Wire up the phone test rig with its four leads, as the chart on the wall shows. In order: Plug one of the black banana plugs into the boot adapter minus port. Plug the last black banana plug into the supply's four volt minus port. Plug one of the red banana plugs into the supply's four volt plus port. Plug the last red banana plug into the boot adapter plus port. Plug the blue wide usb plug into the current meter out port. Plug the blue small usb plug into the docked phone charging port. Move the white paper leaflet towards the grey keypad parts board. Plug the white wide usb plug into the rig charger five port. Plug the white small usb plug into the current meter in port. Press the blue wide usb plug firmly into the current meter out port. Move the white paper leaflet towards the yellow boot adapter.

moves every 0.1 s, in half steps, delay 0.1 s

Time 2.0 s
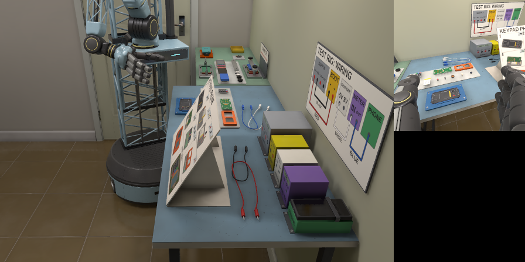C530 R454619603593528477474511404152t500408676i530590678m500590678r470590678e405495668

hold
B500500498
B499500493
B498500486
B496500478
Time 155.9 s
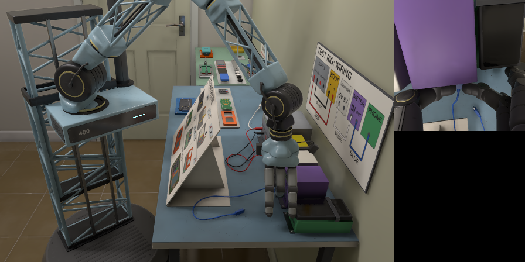C530 R560660439507600493484494401009t500482659i530597676m500514660r470595676e488514500

hold
R500500500498502498500
R498500500498502496500
R498500502498502496500
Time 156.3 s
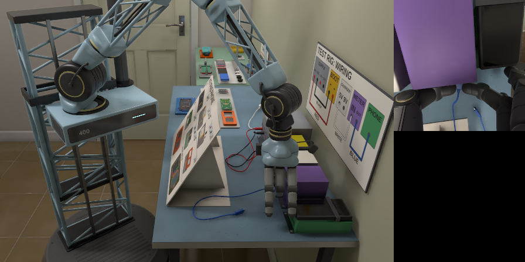C530 R560660439508599493483494402009t500482659i530595676m500515661r470595676e488514500

R500500502
R502500504
hold
R500500502500502500500
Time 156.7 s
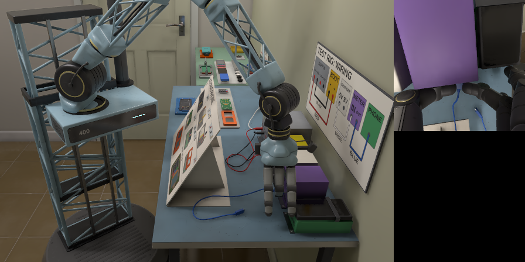C530 R560660440509599492483494402009t500483658i530595676m500515661r470595676e487513501

hold
R502500500
R504500500500502500500
R504500498
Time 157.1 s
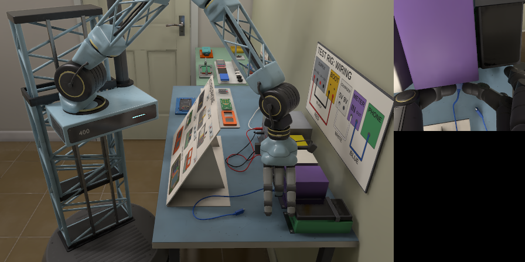C530 R560660440509599492482494402009t500483658i530595676m500515661r470595676e487513501

R504500498
hold
R504500498
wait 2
R502498498498500496500
R502498498497498494500
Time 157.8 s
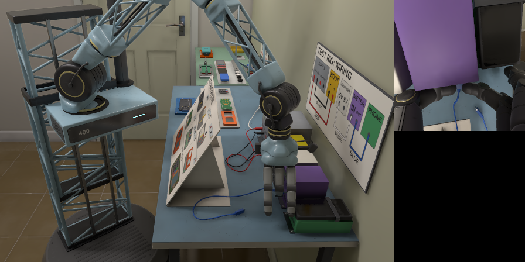C530 R560660440509599492481494402009t500483658i530595676m500515661r470595676e487514501

R500498498495496493500
R500498496495498495500
R502498496495500495500
R504498497
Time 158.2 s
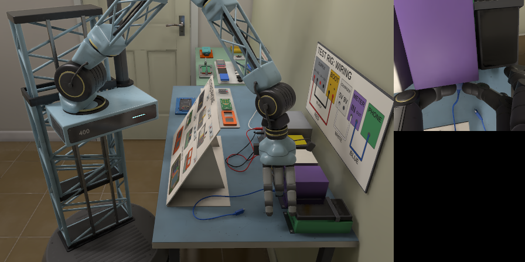C530 R560660440513599489482491402009t500483659i530595676m500515661r470595676e486512501

hold
hold
R502500498498498500500
hold
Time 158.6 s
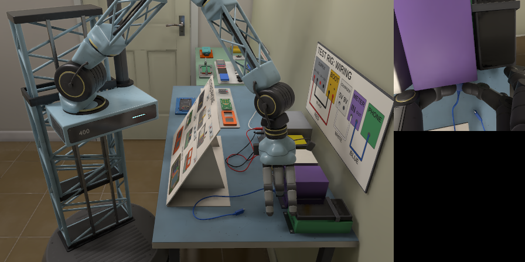C530 R561659439514598488482490402009t500483658i530595676m500515661r470595676e486512502

hold
hold
R490500503
R475504503500496500500
R465518506498488504500
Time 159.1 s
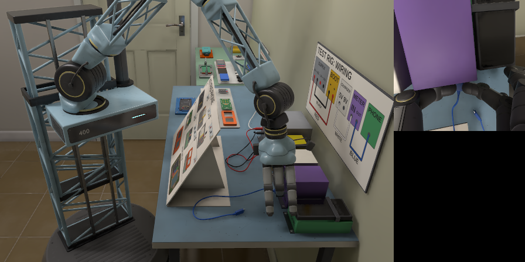C530 R561660439514598487482490402009t500483658i530595676m500515661r470595676e485512502

R465532506495480507500
R471542507493476509500
R477540505495480507500
R483534504498488504500
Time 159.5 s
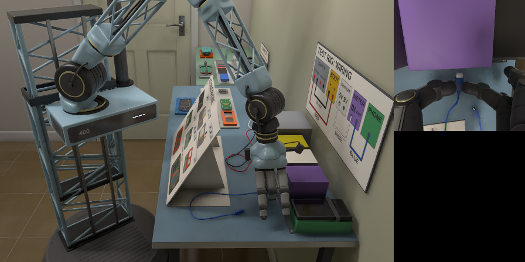C530 R554665440512598486494486401009t500483658i530595676m500515661r470595676e485511502

R492526501t500507496m500489493
R496514500t500502499m500496498
R498506500t500499500m500501500
hold
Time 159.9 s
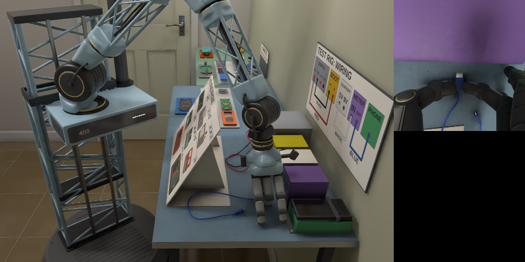C530 R552670441511598485500485401009t500483658i530595676m500515661r470595676e487514500

Rt500498500m500501500
Rt500498500m500502500
Rt500496500i500502499m500504500r500502499
Rt500494500i500514493m500507499r500514492
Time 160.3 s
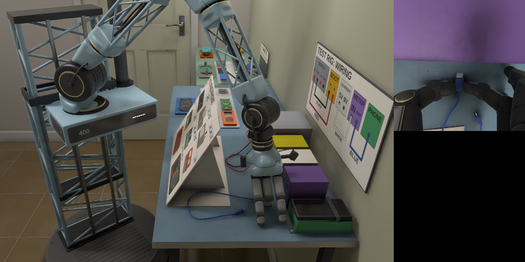C530 R551671441511598485500485401011t500481658i530595676m500516661r470595676e487514500

Ri500520489r500520489
Ri500517490r500520488
Ri500515490r500517488
Ri500512491r500511491
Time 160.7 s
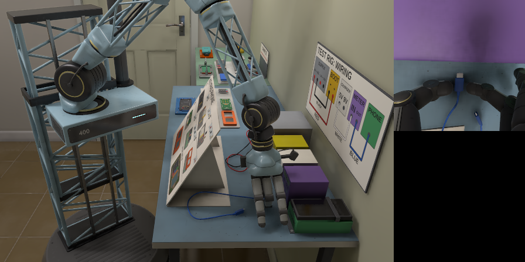C530 R551671441511598485500485401023t500476658i530612667m500522660r470613666e487514500

Ri500509493
Rr500504497
Ri500503498
hold
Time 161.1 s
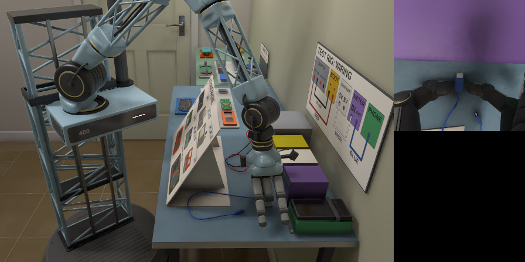C530 R551671441511598485500485401024t500475658i530623658m500523660r470624658e487514500

hold
R496480500500498502500
R488464497502492502500t500502500m500498500e481480506
R471464488509480505500t500505500m500494500e470478480
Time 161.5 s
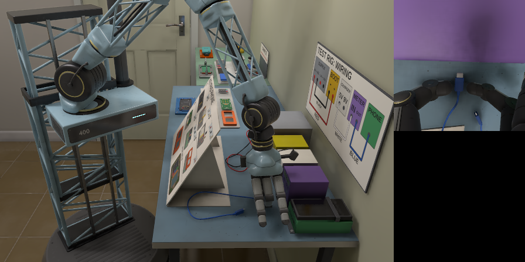C530 R551670441511598485500485401024t500475658i530623658m500523660r470624657e487513500

R452482478519468508500e466486446
R441494471525458509500t500504500m500494500e468494428
R439494470528454505500t500503500m500494500e471498426
R439494472528452503500t500503500e469502422
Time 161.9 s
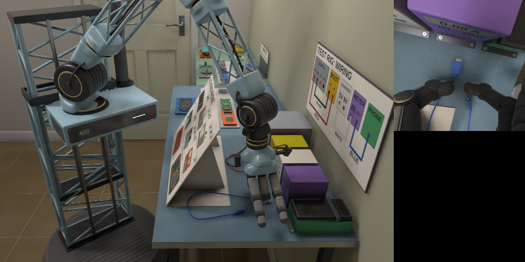C530 R543665438508600497520496402015t500479658i530623658m500517661r470624657e481510493

R443496473528450501500t500504499e467508420
R454500478522444499500t500501499m500499499e469508426
R469502488515436494500t500501499i500500499m500496498r500499500
R484506498509430489500i500501498m500500499r500500499
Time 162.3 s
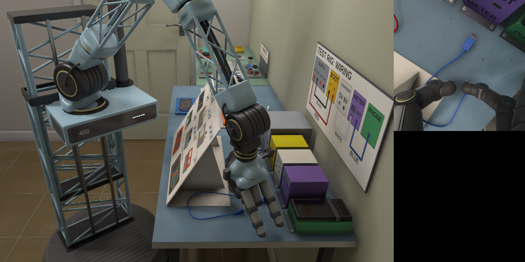C530 R532664433504598517553512416007t500483658i530623658m500513660r470624657e474510478

R492508503506428487500m500499500r500501499
R496508503504428486500t500502499i500503498m500498499r500499501
R495508505502428484500t500504498i500499500m500494497r500495504
R496508503504428482500t500502501i500505496m500501501r500501500
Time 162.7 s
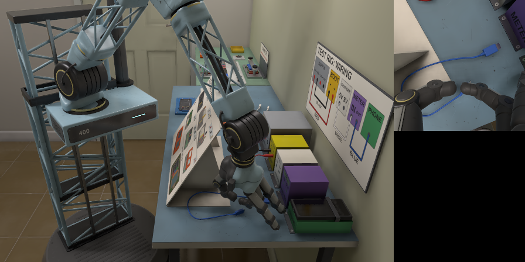C530 R530665434502597523587509452005t500483657i530620661m500511659r470625657e470512469

R494508503504428482500t500501501r500502498
R496506503504432482500
R498508504502436484500
R498514502502450486500m500501500
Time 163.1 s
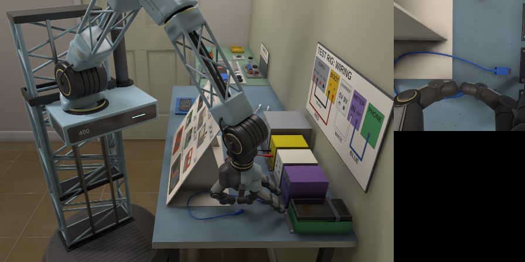C530 R529667435502596526600498501003t500485658i530624658m500512660r470624657e465513461

R498522500501464490500
R499522494501480494500
R500518486500488496500
R502510482
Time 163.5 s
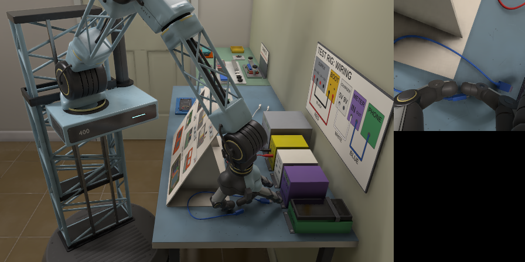C530 R529671434501596527595490528004t500485658i530624657m500512660r470624657e463516456

R501504478500500500500
R501500472
R500500466
R501500460e503512490
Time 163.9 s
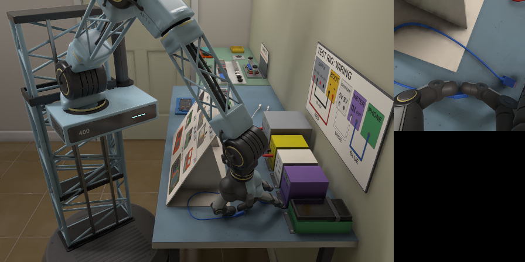C530 R529672430502596528595490530004t500485658i530624657m500512660r470624657e463518453

R501500460
R502498464
R502492470500496498500t500499500m500502500
R501476488499482494500t500495500m500505500
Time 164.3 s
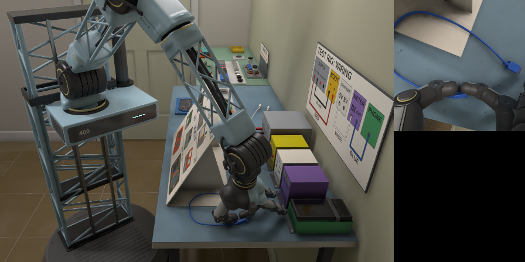C530 R529672422502596528595490530004t500485658i530624657m500512660r470624657e464521451

R503460508499466490500t500492500m500508500
R511460524496452485500t500491500m500509500
R518470530492442483500
R528480536488436480500
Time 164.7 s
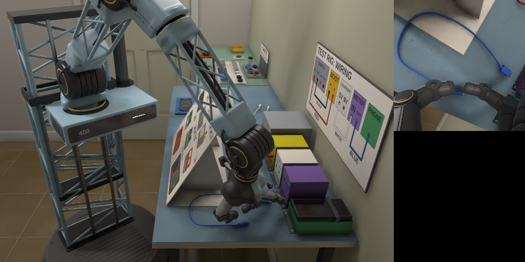C530 R530666423502596527586484549017t500479658i530624657m500519660r470624657e460518451

R532482538487434478500
R536486539485432478500
R539486541484432480500
R551490548480436481500
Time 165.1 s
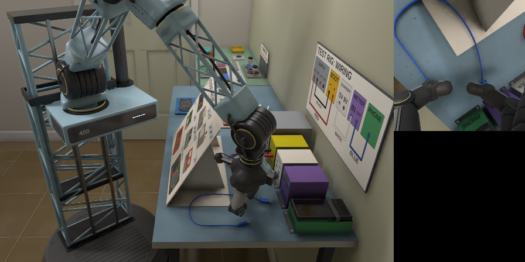C530 R536662430506598520552480583024t500475658i530624657m500523660r470624657e457514453

R560492550478442483500
R557494545480454485500
R544496536485466490500
R522496519493482495500
